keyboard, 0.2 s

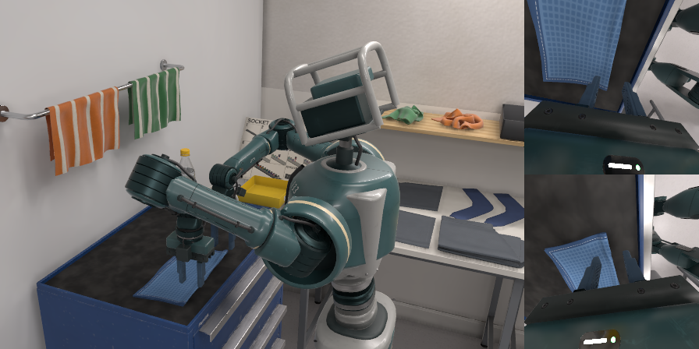R -95 756 1342, 0 100 0, 94 0 -34, 40. L -163 755 1150, 1 100 0, 94 -1 -34, 40. Base. Camera 973, 1 37 93, 100 -2 0

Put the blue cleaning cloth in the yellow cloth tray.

R> a5 r3 s2 q3 L> a6 r11 s5 j1
